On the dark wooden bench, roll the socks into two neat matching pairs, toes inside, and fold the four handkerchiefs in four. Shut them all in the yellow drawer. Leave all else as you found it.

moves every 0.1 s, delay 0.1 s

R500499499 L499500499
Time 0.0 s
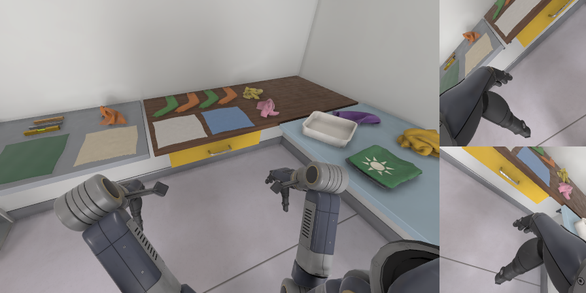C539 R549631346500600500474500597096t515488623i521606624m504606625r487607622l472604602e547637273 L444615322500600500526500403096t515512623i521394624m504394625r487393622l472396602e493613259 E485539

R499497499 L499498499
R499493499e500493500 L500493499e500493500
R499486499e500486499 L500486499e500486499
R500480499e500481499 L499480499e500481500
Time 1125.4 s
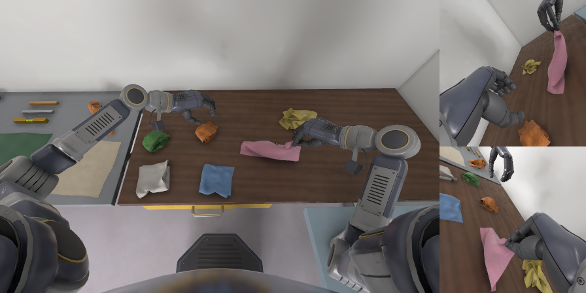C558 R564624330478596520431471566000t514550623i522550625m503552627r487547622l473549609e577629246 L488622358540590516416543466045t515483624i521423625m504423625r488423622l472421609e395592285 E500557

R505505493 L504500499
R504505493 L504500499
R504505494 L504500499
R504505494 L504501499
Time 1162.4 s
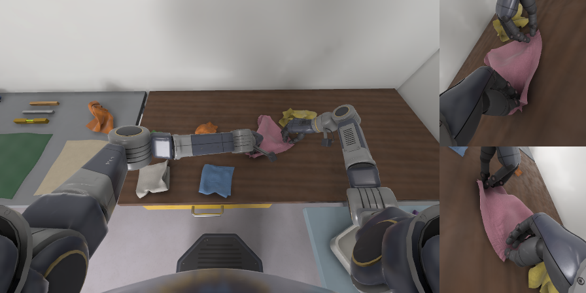C558 R576665362494600504410493544003t515537624i521555625m504555626r487555622l472554610e592613277 L535665348500600500445500417000t515459624i522449626m505453625r488454621l472451609e445595310 E500557

Rt500505500i500495500m500494500r500495500l500495499
R499503499t500505500i500495500m500494500r500495500
Rt500505500i499495499m500495500r500495500
Rt500506500
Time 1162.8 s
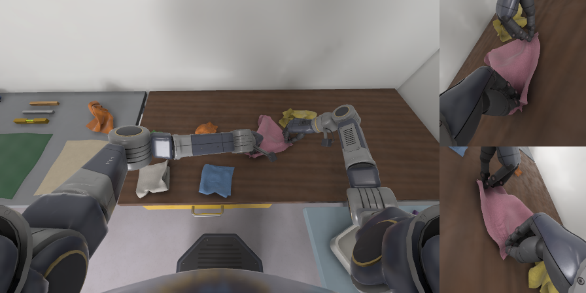C558 R576665362493600504410492544000t515541625i522551626m504548626r487549622l472549609e592613277 L535665348500600501445500417000t515459624i522449626m505453626r488454621l472451609e445595310 E500557

Rt500506499
Rt502516493i499490496m501495497
Rt504530485i498482492m501491495
Rt506540476i497476488m501488493
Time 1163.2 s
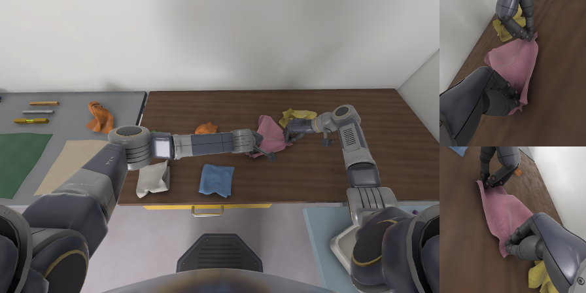C558 R576665363493600504410492544000t515545624i522551626m504546625r487547622l472549609e592613278 L535665348500600500444500417000t515459624i522449626m505453625r488454621l472451609e445595310 E500557

Rt506537477
Rt506535478
R499502498
Rt506534479
R499503498
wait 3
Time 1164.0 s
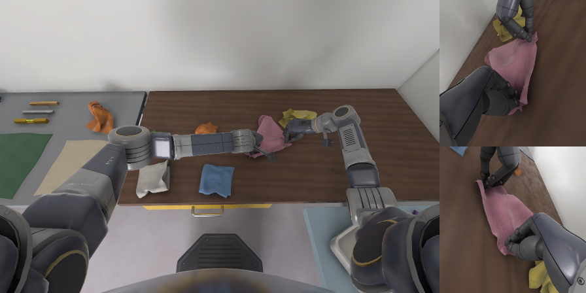C558 R576665363493600504410492544000t515548623i522551626m505545625r487547622l472549609e592613277 L535665348500600500444500417000t515459624i522449626m505453625r488454621l472451609e445595309 E500557

hold
R499504498
hold
hold
R499503498
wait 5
R499502498 L498501499
R499499498 L498498500
R499495498 L498495500
R499492499 L498492500
R499489499 L498489500
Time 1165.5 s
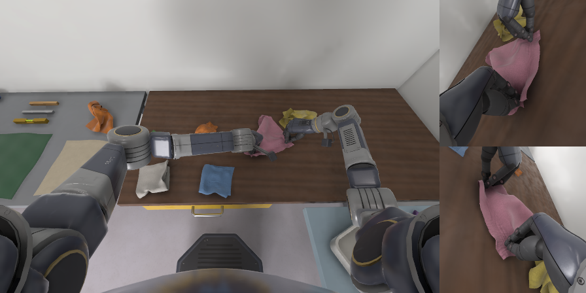C558 R576664362493600503410492544000t515548623i522551626m505545625r487547622l472549609e592613277 L535664348500600500445500417000t515458624i522449626m505456624r488453622l472451609e444595309 E500557

R499487498 L498488501
R499488498 L499488501
R499490499t500495501i499499499m499505500r500504500l500504500 L499490500
R499492500 L498492500
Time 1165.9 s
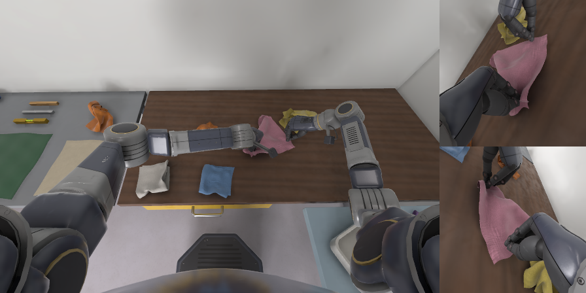C558 R576659362493600503410492544000t515547623i522551626m505545625r487547622l472549609e593612276 L534659348500600500444500417000t515458624i522449626m505456624r488453622l472451609e443593310 E500557

R499494499t500498501i499497499 L498494500
R499496499t502518492i498487495m500498499
Rt501513495i498489496m500499500
Rt500501499i499495498m500501501
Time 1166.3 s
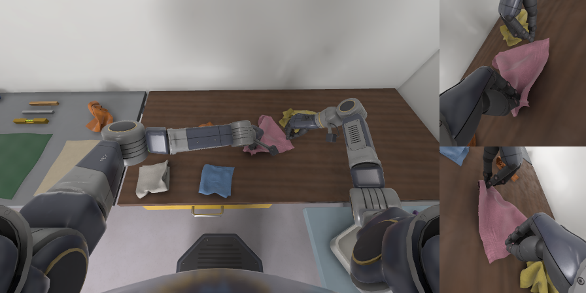C558 R576657362493600503410492544000t515548623i522553626m504548624r487551622l472553609e593612276 L534657349500600500445500417000t515458624i522449626m505456624r488453622l472451609e443592310 E500557

Rt500497500i500497499m500502501
Rt500497500i500497499
Rt500499499m499502501
hold
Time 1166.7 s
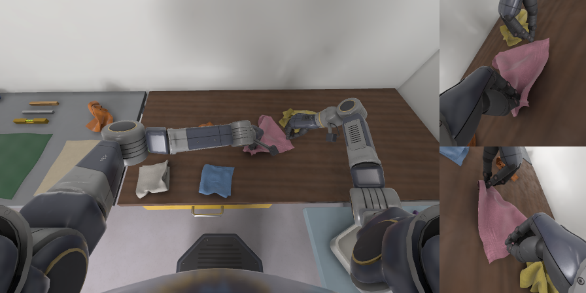C558 R576657362493600503410492544000t515545623i522553626m504548624r487551622l472553609e593612276 L534657349500600500445500417000t515458624i522449626m505456624r488453622l472451609e443592310 E500557

R498500498500501499500t499494501i500502501m499508502r500506500l499505501
Rt499483502i500513501m499512501r500511500l499512501
R497500498t500477501i500516500m500520501r500522501l500519500
R497500498499501499500t500481500i499517500m501513499r500516500l501515500
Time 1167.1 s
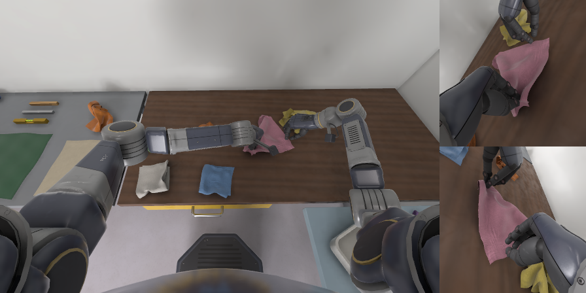C558 R575658362494600503411493545017t514530624i522563627m502562626r487563622l471565610e593612276 L534657349500600500445500417000t515458624i522449626m505456624r488453622l472451609e443592310 E500557

R496501497499501498500t500490500i499510499m501511500l501509500
R496501497499501498500r500503499l501504500
R496502497499501498500t501500500
R495502497499502498500
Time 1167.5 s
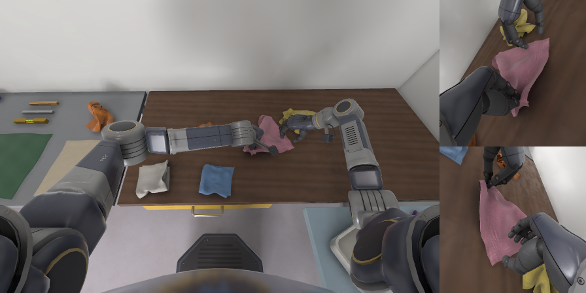C558 R574658361497600502411496546037t514520624i521573626m503572626r487573622l473575609e592613275 L534657349500600500445500417000t515458624i522449626m505456624r488453622l472451609e443592310 E500557

R495502497t501501500i500499499m501500499
R496501497499501499500
R496501497499501498500
R496500497
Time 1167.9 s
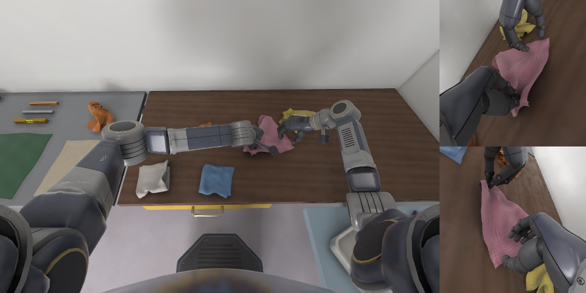C558 R573660360499600500412499548036t515521624i521572625m504572625r487573621l473575609e592614274 L534657349500600500445500417000t515458624i522449626m505456624r488453622l472451609e443592310 E500557

R497500498500501499500
R498500498
R498500498
hold
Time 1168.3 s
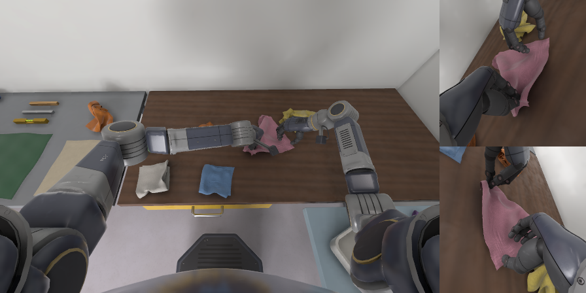C558 R572660359500600500413500549036t515521624i521572625m504572625r487573621l473575609e591615274 L534657349500600500445500417000t515458624i522449626m505456624r488453622l472451609e443592310 E500557

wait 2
R499500499
R499501499
R499503499
R500504499
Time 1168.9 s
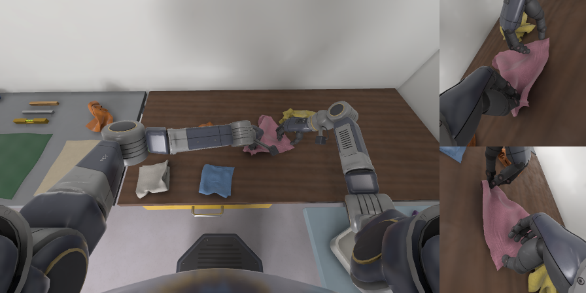C558 R572661359500600500413500549036t515521624i521572625m504572625r487573621l473575609e591615274 L534657349500600500445500417000t515458624i522449626m505456624r488453622l472451609e443592310 E500557

R500504499
R499504499
R499504499
R499503499
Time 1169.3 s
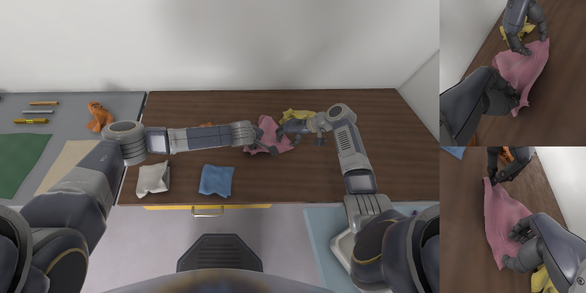C558 R572663359500600500413500549036t515521624i521572625m504572625r487573621l473575609e591615273 L534657349500600500445500417000t515458624i522449626m505456624r488453622l472451609e443592310 E500557

R499502499
R499502499
hold
hold
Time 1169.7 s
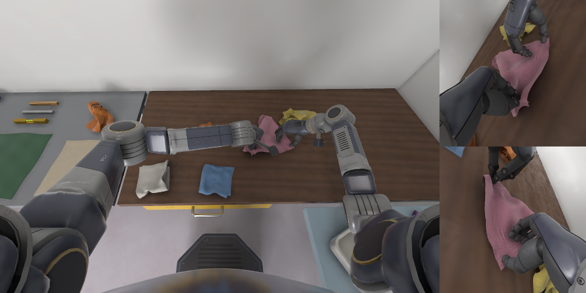C558 R572664359500600500413500549036t515521624i521572625m504572625r487573621l473575609e590616273 L534657349500600500445500417000t515458624i522449626m505456624r488453622l472451609e443592310 E500557

hold
R500500499
R500501499
R499502499
R499502499
R499503499
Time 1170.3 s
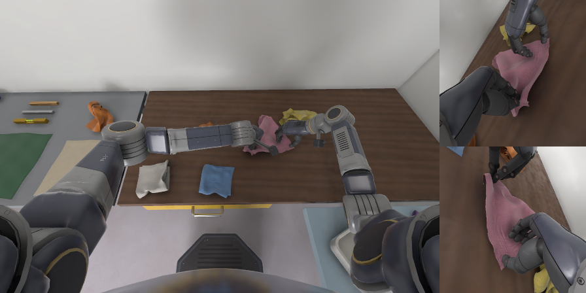C558 R572665359500600500413500549036t515521624i521572625m504572625r487573621l473575609e590616273 L534657349500600500445500417000t515458624i522449626m505456624r488453622l472451609e443592310 E500557

Rr500497500l500498500
Rt500505500i499498500m500499500r500494500l500494500
Rt501511499i499495500m500498500
Rt501514498i500494499m500497500
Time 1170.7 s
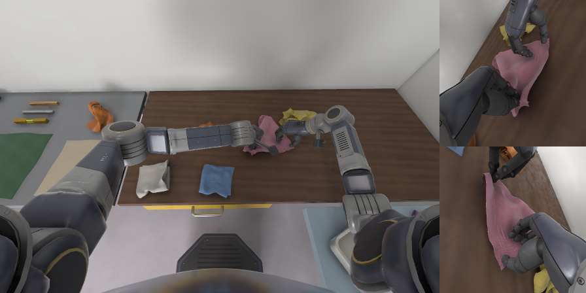C558 R572665360500600500413500549034t515522624i521571625m504571625r487569621l473571609e590616274 L534657349500600500445500417000t515458624i522449626m505456624r488453622l472451609e443592311 E500557

Rt501509498i500495499m500497499r500498500l500498500
Rt500502500m500497500r500497500l500497500
R500503498t499497501r500496500l500497500
Rt499496501i500500501l500497500
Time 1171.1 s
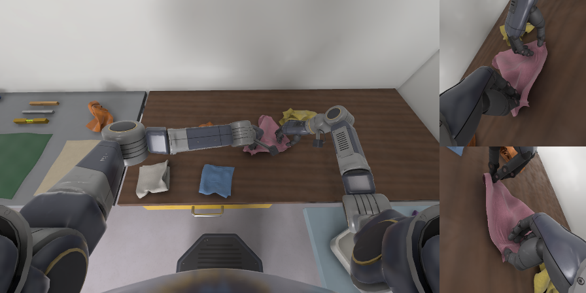C558 R572665360500600500413499549019t516533622i521566624m504568624r487565621l472567610e590616274 L534657349500600500445500417000t515458624i522449626m505456624r488453622l472451609e443592311 E500557

hold
Rt499496502r500499500l500498500
Rt500496501
R500503498499500499500r500499500
Rm500499500r500498500l500499500
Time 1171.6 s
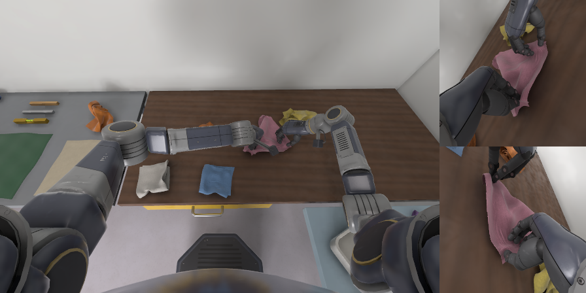C558 R572665360500600500413499549021t516531623i521566625m504567625r487563621l472564609e590616274 L534657349500600500445500417000t515458624i522449626m505456624r488453622l472451609e443592311 E500557

hold
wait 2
Rt500507499i500496500m500498500
R500504498t502520494i500489497m500494498
Rt504532486i500482494m500490497
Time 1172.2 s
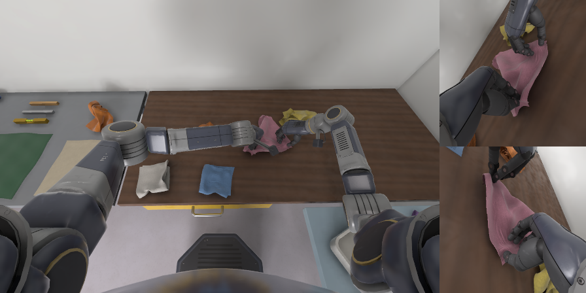C558 R572665360500600500413500549017t516532623i521564625m504565625r487561621l472563609e590616274 L534657349500600500445500417000t515458624i522449626m505456624r488453622l472451609e443592311 E500557

Rt504530485i499482493m500490496r500499500l500498500
Rt503521489m500493498r500498500l500497500
Rt503520490i499485495m500495499r500497500l500497500
R499503499t503521489i500483494m500494499r500497500l500497500
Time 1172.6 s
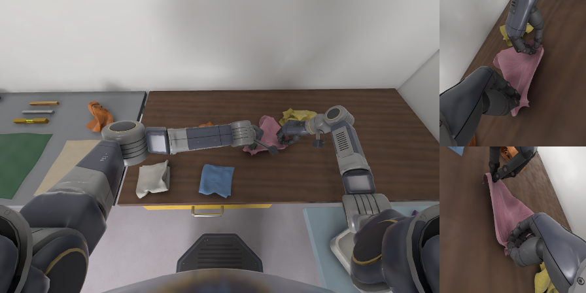C558 R572665360500600500413500549000t516546619i520559623m504558622r487559621l472561609e590616274 L534657349500600500445500417000t515458624i522449626m505456624r488453622l472451609e443592311 E500557

Rt504522488i500482493m500493498r500497500l500497500
Rt503523488i499481493m501492498r500497500l500497500
R499504498t503523487m501492497r500497500l500497500
Rt504524487i497481492
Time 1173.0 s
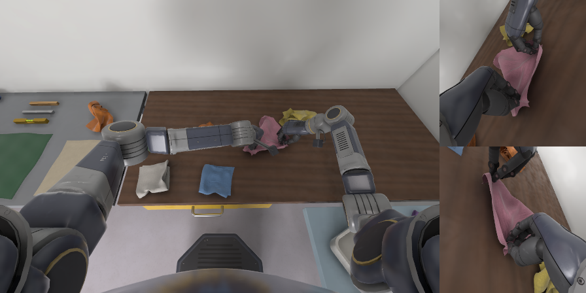C558 R572665360500600500413500549000t516547620i522558624m504556624r487556622l472557610e590615274 L534657349500600500445500417000t515458624i522449626m505456624r488453622l472451609e443592311 E500557

Rt504525486i497480491m500491496r500498500l500498500
R499504498
Rt505525486
Ri499479491r500499500l501499500
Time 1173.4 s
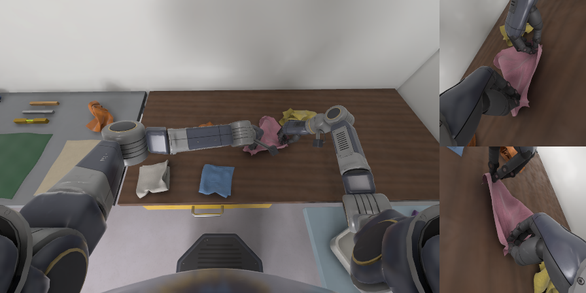C558 R572665360500600500413500549000t515547620i521558625m504556624r487553622l472555610e590615274 L534657349500600500445500417000t515458624i522449626m505456624r488453622l472451609e443592311 E500557

R499503498
Rr500499500
R500504499t506525486i502478491m501490496
hold
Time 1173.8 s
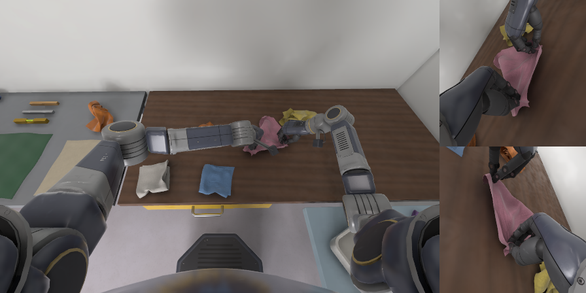C558 R572665360500600500413500549000t514547620i518558625m503556624r487552622l473554610e590615274 L534657349500600500445500417000t515458624i522449626m505456624r488453622l472451609e443592311 E500557

Rr500499500l500499500
Rt506526485i499478490
R499503498m501489495
hold
Rt506526485
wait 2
R500500498500502500500r500499500l500499500 L499498501
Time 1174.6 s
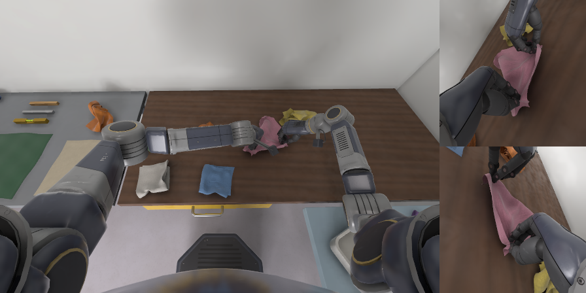C558 R572665360500600500413500549000t514548620i520557625m503556625r487551622l473553610e590615274 L534657349500600500445500417000t515458624i522449626m505456624r488453622l472451609e443592311 E500557

R500498497500503500500 L499497502
R500495496500504499500 L499496503
R499492496500504499500i500477490 L498496503
R499490496500504500500 L498495502
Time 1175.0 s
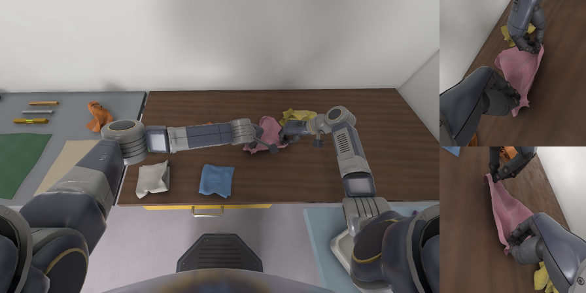C558 R572663358501600500415501553000t513548620i520558625m503556625r487550622l473552610e590617271 L534656350500600500444500417000t515458624i522449626m505456624r488453622l472451609e443592311 E500557

R500490497500504500500i500477490 L498495502
R500491497500504500500t507527485 L498495503
R500490497500505500500m502489495 L498495503
R499489497500505500500t506527484i499477489r500499500l500499500 L498494503e500493504
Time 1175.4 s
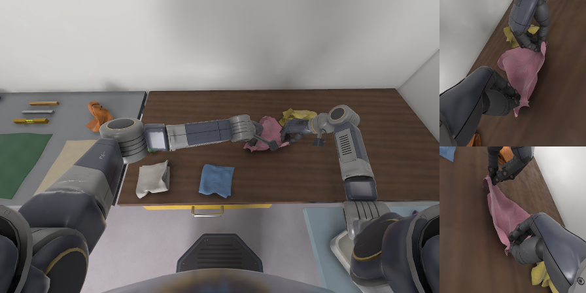C558 R573659358500600500419500559000t514548620i521557626m504556625r487550622l473552610e590618269 L534654352500600500445500417000t515458624i522449626m505456624r488453622l472451609e442591311 E500557

R499488497500506500500i498476489m501488494 L497493504e499493504
R500487497500507500500 L497492504
R500486497500507500500 L498491504
R500485497500507500500 L498490504
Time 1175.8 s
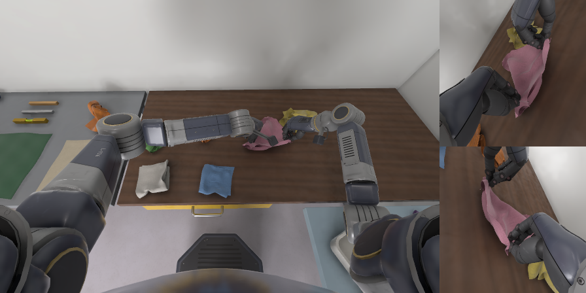C558 R573653357500600500425500567000t515548620i523557626m503555625r487549622l473551610e590619267 L533650354500600500445500417000t515458624i522449626m505456624r488453622l472451609e442588313 E500557

R500484497500507500500 L497489504
R499484498500508500500 L497488503
R499483499500508500500 L498487503
R499482499501505500500 L497486503
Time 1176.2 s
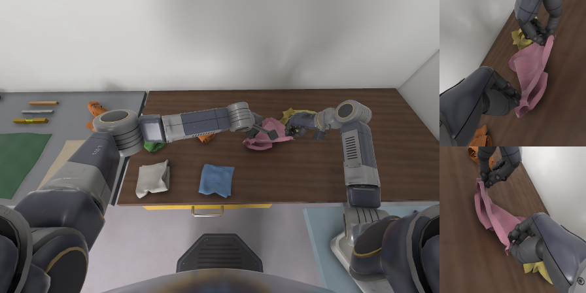C558 R573647356500600500434500575000t515548620i523557626m503555625r487549622l473551610e589619266 L532645356500600500445500417000t515458624i522449626m505456624r488453622l472451609e441586313 E500557

R499481499r500499500 L497485503502500500500
R499481500502500500500 L497483502
R499480502503500500500 L496482503502500500500e496490503
R499480503503500499500 L496480503503500500500e496489503
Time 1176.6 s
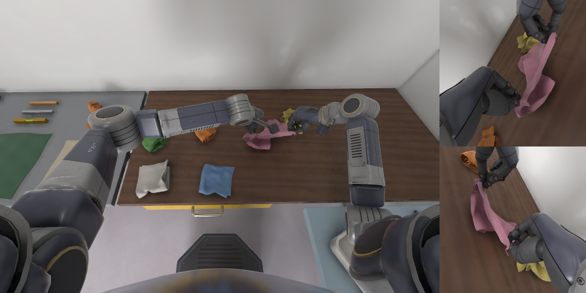C558 R573638357500600503435498576000t515548620i523557626m503555625r487549622l473551610e591618267 L531638358500600503444502417000t515458624i522449626m505456624r488453622l472451609e440582315 E500557

R499480503502500499500 L497479501503500500500e496489503
R499480503502500500500 L497478501503500500500
R499479503503500500500e508492506 L496479501502500500500
R499480502503500500500 L496479502502500500500
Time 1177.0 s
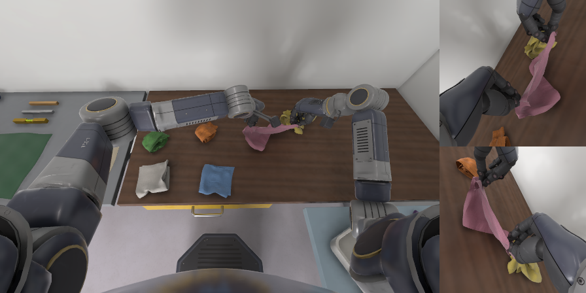C558 R573630359500600506435495576000t515548620i523557626m503555625r487549622l473551610e593615270 L530629359500600507444505417000t515458624i522449626m505456624r488453622l472451609e438578316 E500557

R500480502503500500500 L497479501503500500500
R500481501 L498480501503500500500
R500481500502500500500 L498481500502500500500
R500482500503500500500 L497482500502500500500
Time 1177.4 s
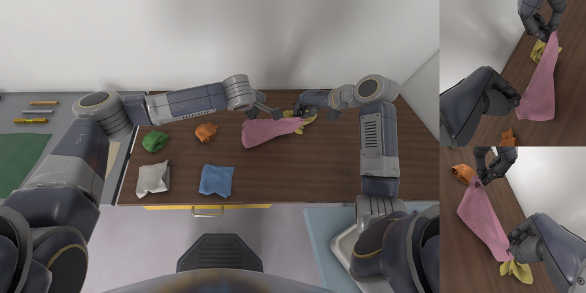C558 R573622360500600510435493576000t515548620i523557626m503555625r487549622l473551610e596613272 L530621360500599510444509417000t515458624i522449626m505456624r488453622l472451609e437575317 E500557

R500482500503500500500 L498482500502500500500
R500483500502500500500 L498483500502500500500e500490502
R500484500502500500500 L498484500502500500500e499489502
R500485500 L498486500502500500500
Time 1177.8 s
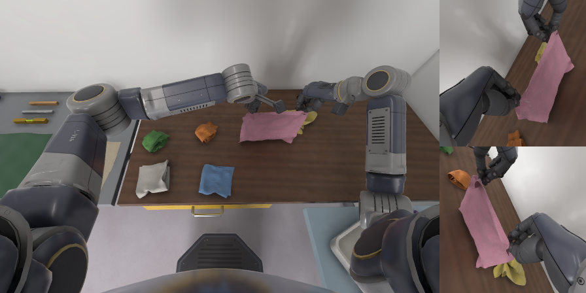C558 R573614361500599514435490575000t515549620i523557626m503555625r487549622l473551610e597610274 L529613360500599513444511418000t515458624i522449626m505456624r488453622l472451609e437570317 E500557

R500486499502500499500 L498486499502500500500
R500487499 L498487499502500500500
R501487499502500500500 L498488499
R501488499 L497489500502500501500
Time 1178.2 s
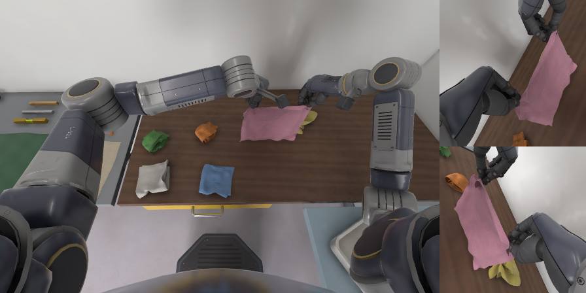C558 R573609361500599516435488575000t515549620i523557626m503555625r487549622l473551610e598608275 L529608361500599516444513418000t515458624i522449626m505456624r488453622l472451609e436568318 E500557

R501490499501500500500 L498490500
R500491500501500500500 L498491499501500500500
R500491500502500500500 L498491499501500500500
R500491499 L498491499
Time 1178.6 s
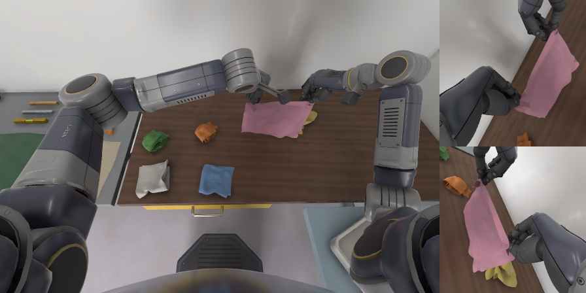C558 R573605361500598518435486574000t515549620i523557626m503555625r487549622l473551610e599607276 L529603361500598518444515418000t515458624i522449626m505457623r488453622l472451609e437566318 E500557

R501491499 L498492499501500500500
R501492499501500499500 L498493499
R500494499 L498494499501500500500e498495500
R500496499 L498496499
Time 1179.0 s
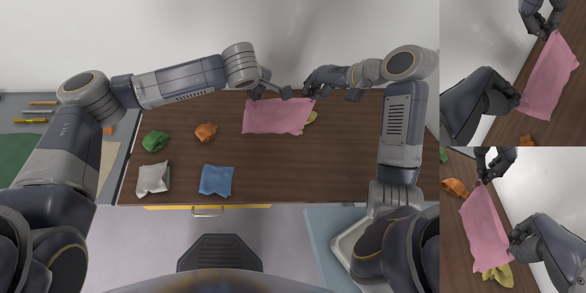C558 R573601361500598519434486574000t515549620i523557626m503555625r487549622l473551610e600605277 L529600361500598519444516419000t515458624i522449626m505457623r488453622l472451609e437564318 E500557

hold
hold
hold
hold
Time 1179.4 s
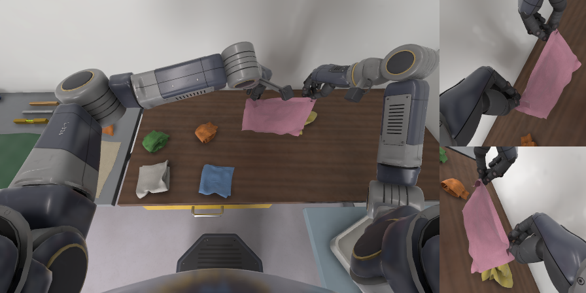C558 R573601361500598519434486574000t515549620i523557626m503555625r487549622l473551610e600606277 L529600361500598519444516419000t515458624i522449626m505457623r488453622l472451609e437564318 E500557

hold
hold
hold
hold
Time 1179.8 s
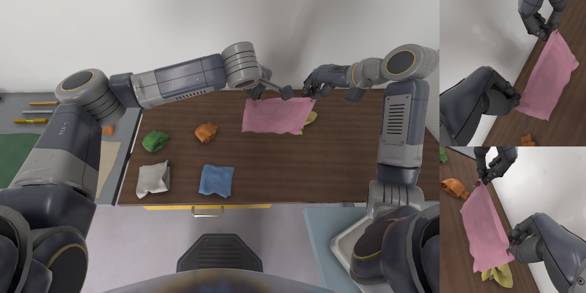C558 R573601361500598519434486574000t515549620i523557626m503555625r487549622l473551610e600606277 L529600361500598519444516419000t515458624i522449626m505457623r488453622l472451609e437564318 E500557

hold
hold
hold
hold
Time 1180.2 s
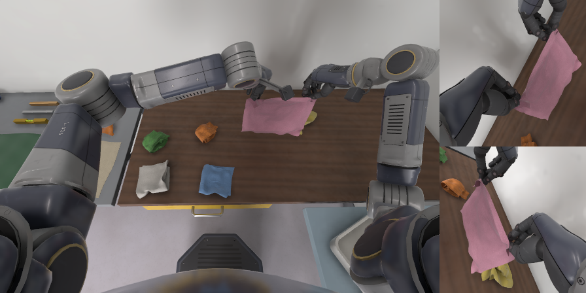C558 R573601361500598519434486574000t515549620i523557626m503555625r487549622l473551610e600606277 L529600361500598519444516419000t515458624i522449626m505457623r488453622l472451609e437564318 E500557

hold
hold
hold
hold
